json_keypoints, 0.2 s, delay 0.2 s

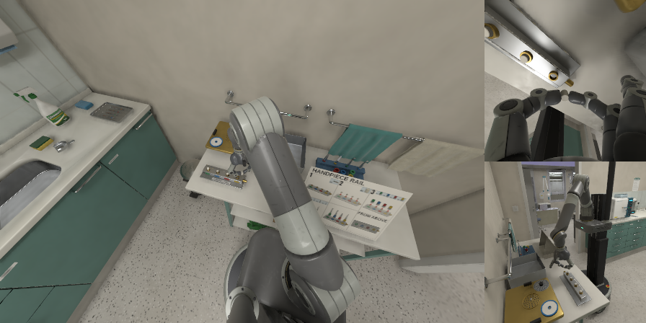R 463 337 90, -15 -12 -98, 64 -77 0, 10, tips 0 -18 157, 30 106 171, 0 15 160, -30 106 170. Base. Camera 8 181 904, 54 19 -82, 33 -95 0
{"arm": {"points": [480.3, 351.9, 208.0, 453.2, 348.9, 90.2, 472.4, 325.9, 90.2], "thumb": [0.0, -18.4, 157.4], "index": [30.3, 106.0, 171.1], "middle": [0.0, 14.9, 159.9], "ring": [-30.3, 106.0, 170.4]}, "base": [0.0, 0.0, 0.000]}

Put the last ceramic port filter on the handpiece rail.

{"arm": {"points": [470.3, 376.6, 178.0, 446.4, 370.2, 60.1, 459.2, 354.8, 60.1], "thumb": [0.0, -17.3, 156.6], "index": [30.3, 105.3, 170.7], "middle": [0.0, 11.4, 158.4], "ring": [-30.3, 105.0, 171.4]}}
